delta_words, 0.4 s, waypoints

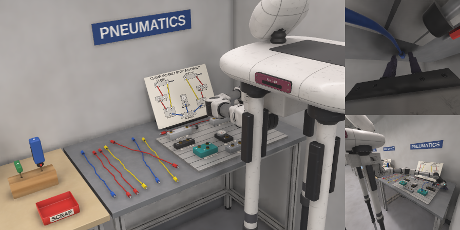R 385 870 2070, 18 76 63, -96 0 27, 31. Base. Camera 892, -2 39 92, 100 6 0

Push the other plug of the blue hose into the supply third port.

R left 1 down 6 away 1 tipaway 0 B500500500
